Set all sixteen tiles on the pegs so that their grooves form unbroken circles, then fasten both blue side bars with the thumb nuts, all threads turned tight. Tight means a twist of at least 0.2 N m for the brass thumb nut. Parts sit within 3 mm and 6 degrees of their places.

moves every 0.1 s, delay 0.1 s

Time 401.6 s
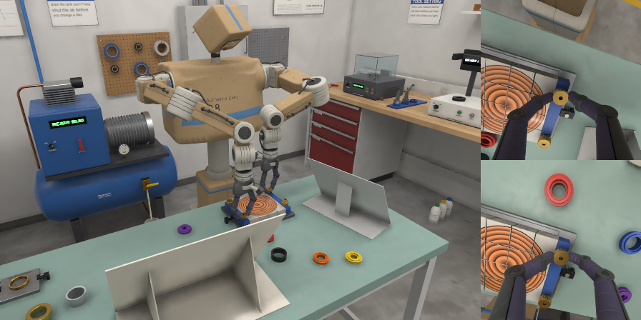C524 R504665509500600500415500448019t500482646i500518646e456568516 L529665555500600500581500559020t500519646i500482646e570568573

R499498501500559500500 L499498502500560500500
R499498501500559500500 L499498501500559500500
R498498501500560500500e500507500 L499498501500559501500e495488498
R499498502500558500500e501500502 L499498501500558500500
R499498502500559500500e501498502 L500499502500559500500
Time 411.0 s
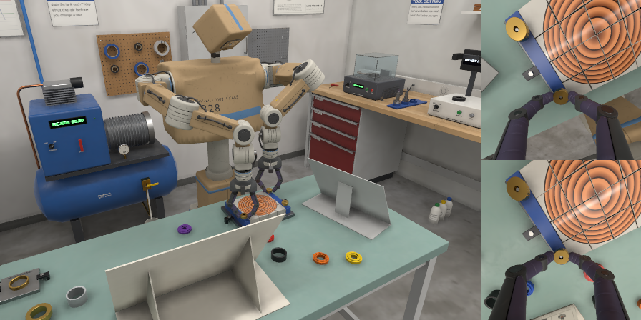C524 R503665509500600500596500472020t500482646i500519647e455573515 L529665555500600500402500519020t500519646i500482647e563555571

R499498501500553499500 L499498501500553501500
R499498501500543499500e501504499 L499498501500543500500
R499498501500530500500 L499498502500530500500
R499498501500516500500 L499498501500516500500
hold
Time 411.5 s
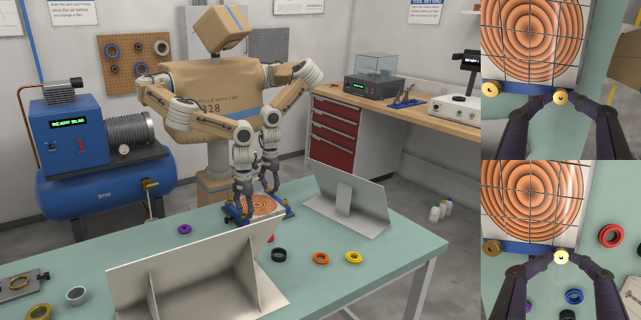C524 R503665509500600500549500413020t500482647i500519647e454574515 L529665555500600500444500583020t500518646i500482647e561554571

hold
Rt500509497i500488496 L500497501t500492497i500514495
R499497501t500503499i500496499 Lt500497499i500505498
Rt500499500i500501500 Lt500501500i500499500
R499497501500498500500t500497500i500503500 L499497502500498500500t500503500i500497500
R499498501500486500500t500495500i500505500 L499498501500486500500t500505500i500495500
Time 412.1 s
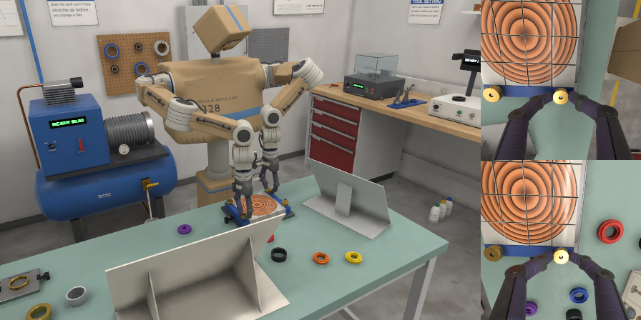C524 R503665509500600500548500412023t500480647i500520647e454574515 L529665555500600500445500583023t500520646i500480647e561553571

R499499502500472500500t500494499i500506499 L500499501500472500500t500506500i500494499
R500499502500457500500t500496499i500503499 L500499501500457500500t500503500i500496499
R500498501500446500500i500501500 L500499501500447500500i500498500
R499498501500443500500e505487503 L500499501500444500500
R499499502500442500500t500501500 L499499501500442499500i500501500
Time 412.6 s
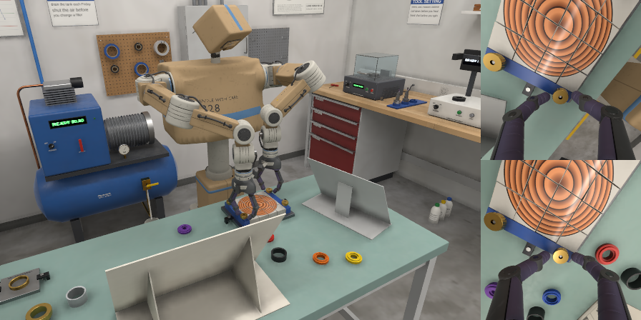C524 R503665509500600500594500465033t500474646i500525646e456569515 L529665555500600500404499528034t500525646i500475647e566558572

R499499502500442500500 L499499502500442499500
R499499501500442500500 L500499502500442500500
R499498501500442500500 L500499501500442500500
R499498501500441500500 L500499501500442499500
R499498501500441499500e501497501 L499499501500442499500
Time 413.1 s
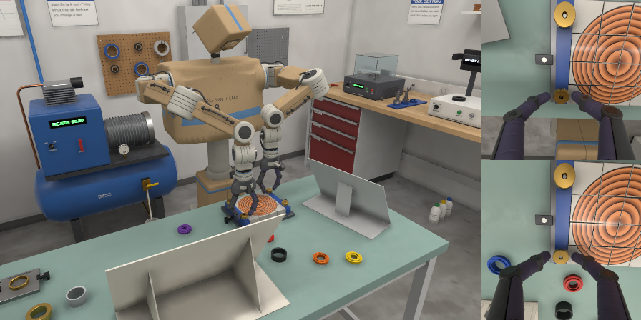C524 R503665509500600500575500566032t500475646i500525647e458564517 L529665555499600500430500429033t500525646i500475647e570565573

R499499501500441499500e500501499 L499499501500440499500
R498499501500442500500e501503501 L499499501500442500500
R499499501499441500500e502501501 L499499501500441500500
R499499502499442500500e501503501 L500499501500442500500
R499498501500441500500e501502501 L499499502500442500500e501505501
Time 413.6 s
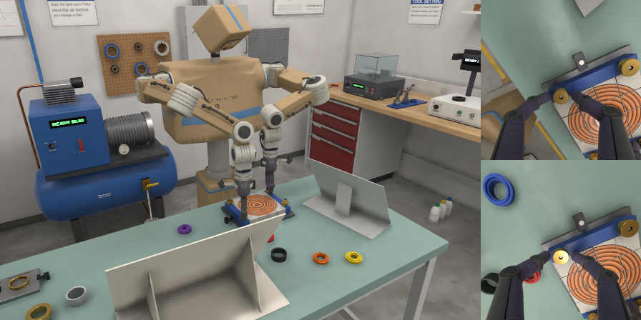C524 R503665509500600500476500597032t500475646i500525647e458564517 L529665555500600500531500405033t500525646i500475647e572571574

R499498501500441500500e502501501 L499499501500441499500e497499498
R499499501500442500500e503500501 L499499501501442499500
R499499501499441500500e501502501 L499498500500442500500e499499500
R499499501499441500500e501503501 L500499501500441500500
R499499501500441500500e500503500 L500499501500441500500e499499500
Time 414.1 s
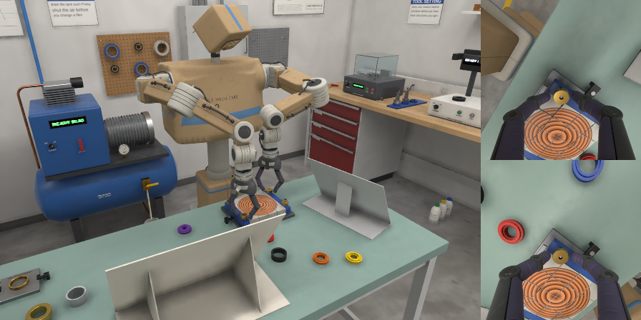C524 R503665509500600500403500523032t500475646i500525647e458564517 L529665555500600500598500483033t500525646i500475647e572571574

R499498501500440500500e500503499 L500499501500441500500e500498500
R499498501500441500500e501502500 L499498501500442500500
R499499501500441500500 L499498501500441500500e500501500
R499499501500444500500e502500501 L500499502500444500500
R499498502500447500500 L500499501500448500500e502504501
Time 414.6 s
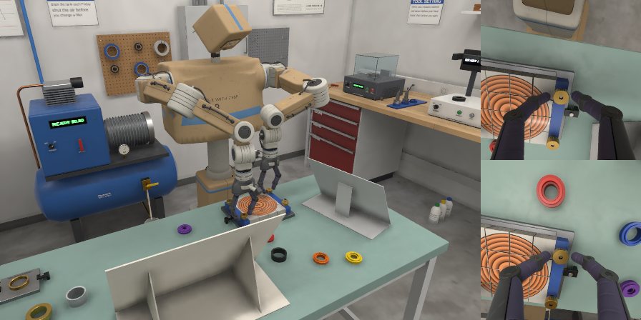C524 R503665509500600500435500424032t500475646i500525647e458563517 L529665555500600500561500579033t500525646i500475647e572572574

R499499501500458500500 L499499501500458500500
R499499501500469500500 L499498501500469500500
R499499501500484499500 L500499501500484500500
L499499501
R499498501500500500500
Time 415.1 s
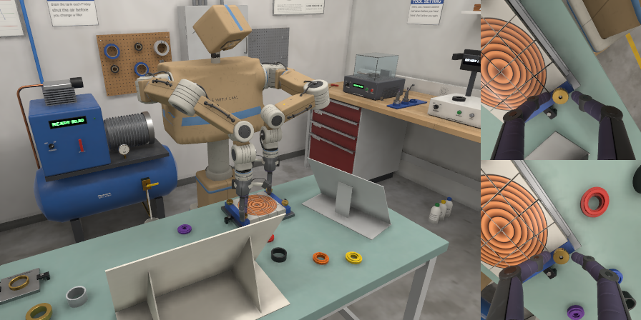C524 R503665509500600500487500401032t500475646i500525647e459561518 L529665555500600500508500600033t500525646i500475647e573574575

hold
hold
Rt500505500i500495500 Lt500495500i500505500
hold
Rt500505500i500495500 Lt500495500i500505500
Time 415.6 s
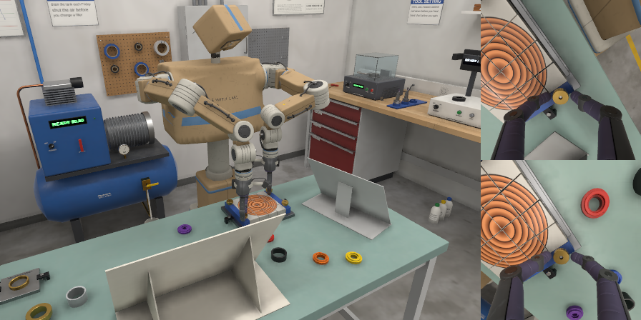C524 R503665509500600500486500401024t500480646i500521647e459561518 L529665555500600500508500600024t500520646i500479647e573574575

Rt500505500i500495500 Lt500495500i500505500
Rt500501500i500498500 Lt500499500i500501500
Rt500511496i500483493 Lt500489496i500517494
Rt500521490i500468484 Lt500479490i500532484
Rt500528485i500459475 Lt500471485i500541475
R498499501500502500500 L499499501500502500500t500472485
R498498501500513500500t500528485i500460476 L499498501500513500500t500472485i500540476
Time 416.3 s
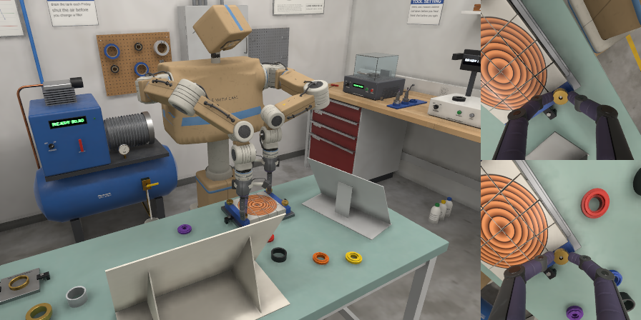C524 R504665509500600500486500401018t500483645i500518646e459561518 L529665555500600500509500600019t500518645i500482646e572574575

R499498501500527500500 L499498501500526500500
R499498501500541500500 L499498501500540500500
R499498501500549500500 L499498501499549500500e496489497
R499498501500555500500 L499498501499555500500
R498498501500556500500 L499498501500556500500
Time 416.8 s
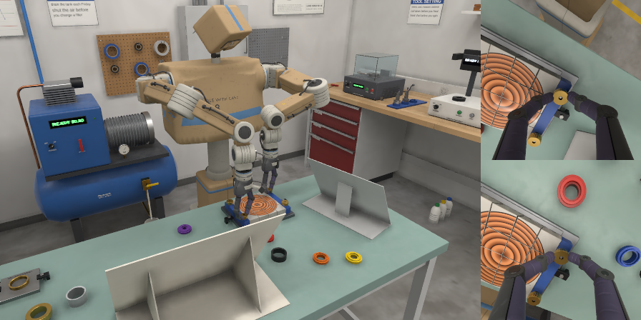C524 R504665509500600500421500439018t500483645i500518646e457566516 L529665555500600500575500566018t500517645i500482646e571570574

R498498501500555500500 L499498501500555500500
R498498501500555500500 L499498501500555500500e495489498
R498498501500557500500 L499498501500556500500
R498498501500556500500 L499498501500556500500
R499498502500557500500e501507501 L499498501499557500500e494488498
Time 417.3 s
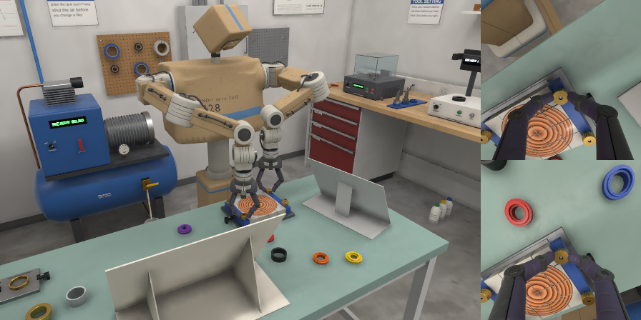C524 R504665509500600500404500527018t500483645i500518646e455573515 L529665555500600500598500480018t500517645i500482646e569565573

R499498502500556500500e501500502 L499498501499556500500
R499498502500556500500e502498502 L499498502500556500500
R499498502500556500500 L499498502500556500500
R499498502500556500500e503503501 L499498502500555500500
R499498502500557500500e502497502 L499498502500556500500
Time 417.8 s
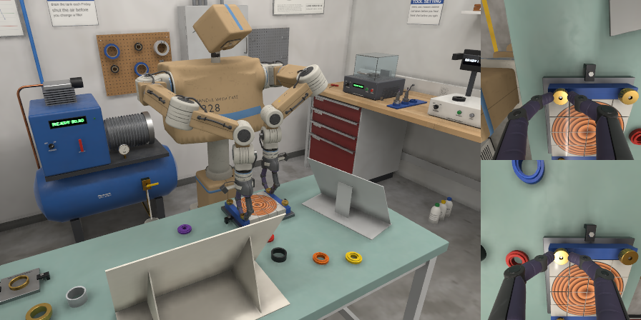C524 R503665509500600500484500599018t500483645i500518646e454573515 L529666555500600500523500403018t500517645i500482646e565558572

R499498502500557500500 L499498502500557500500
R499498502500556500500e502502502 L499498502499556500500e497496500
R499498502500554500500e502498502 L499498502499554500500
R500498501500548500500 L499499502500548500500e501500500
R501498500500540499500e502500502 L500499502500539500500e502504501
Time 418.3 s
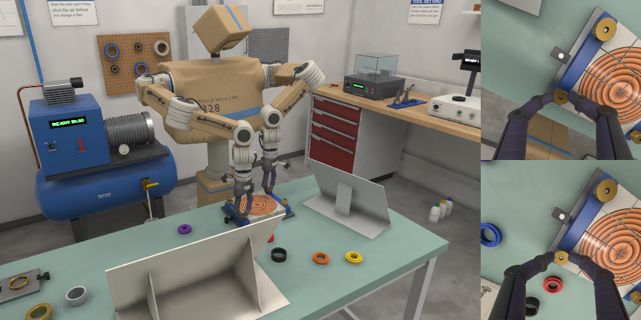C524 R503665510500600500568500574018t500483645i500518646e455573515 L529665555500600500438500422019t500518645i500482646e563556571

R500499501500530500500 L501498500500529500500t500475488i500537479
R499498501500516500500 L501498500500516500500t500474487i500539478
Lt500473486i500540476
hold
hold
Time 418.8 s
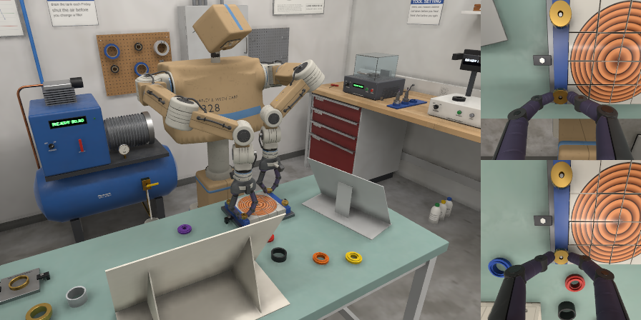C524 R503665509500600500589500545018t500483645i500518646e454573515 L529665555500600500415500448018t500517645i500482646e563556571

Rt500515494i500478491 Lt500485494i500522490
Rt500499500i500499500 Lt500499500i500501500
Rt500498500i500502500 Lt500502500i500498500
Rt500497500i500503500 Lt500503500i500497500
hold
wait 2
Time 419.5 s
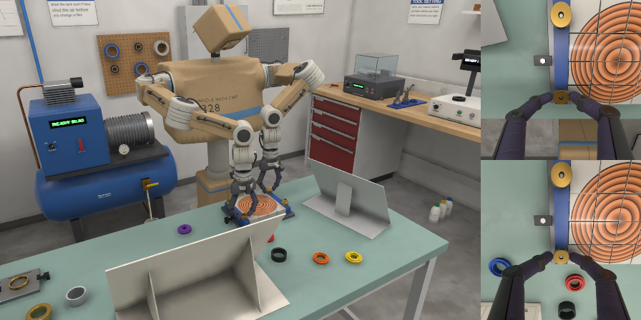C524 R503665509500600500589500545027t500478645i500522646e454573515 L529665555500600500415500448026t500521646i500479646e563555571

Rt500499500i500501500
Rt500498500
Ri500501500
Ri500501500
Lt500501500i500499500
Rt500499501
Rt500503501i500496500 Lt500496500i500504500
Lt500496500
Rt500505500i500496500
Rt500506500i500501500 Lt500496499i500506498
Rt500501500i500499500 Lt500485494i500522491
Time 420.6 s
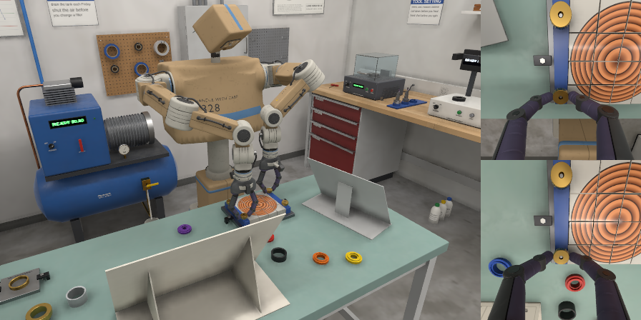C524 R503665509500600500589500545022t500481647i500520647e454573515 L529665555500600500415500448022t500520646i500481646e563555571

Rt500511496i500483494 Lt500475488i500536481
R500499502t500521490i500467484 Lt500472485i500539476
Rt500529484i500458475 Lt500472485i500539476
R499499501500503500500i500460476 L499499501500503500500
R499498501500507500500t500529484i500460476 L499498501500507500500i500539477
R499498502500511500500t500528485 L500498501500510500500
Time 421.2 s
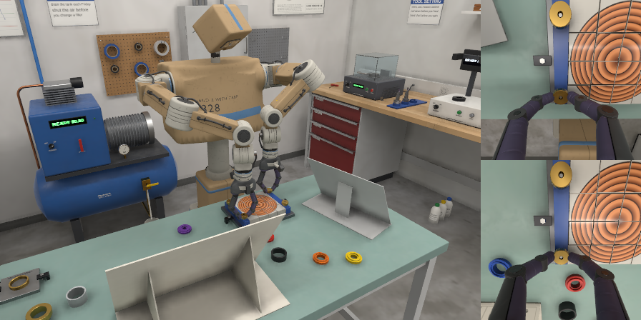C524 R503665509500600500591500542018t500483645i500518646e454574515 L529666555500600500413500451018t500517645i500483646e563555571

R500498502500512500500e503496502 L500498501499512500500
R500498501500512500500 L499498502499512500500e501503500
R500498501500512500500 L499498502500512500500e506505501
R500498502500510500500 L500499501500510500500
hold
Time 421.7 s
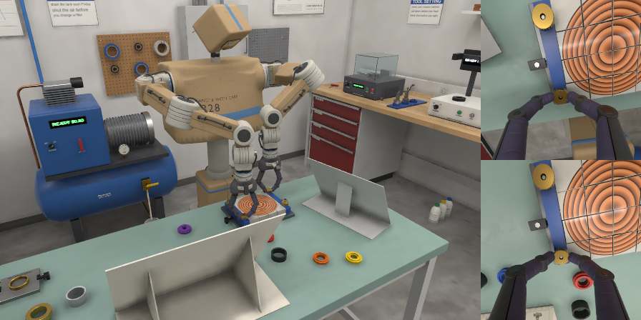C524 R503665509500600500598500521018t500483646i500518646e455573515 L529666555500600500404500471018t500518645i500483646e563556571

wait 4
L500498502
hold
hold
R499498501500506500500 L500499502500506500500
R499498501500511500500 L500499502500511500500
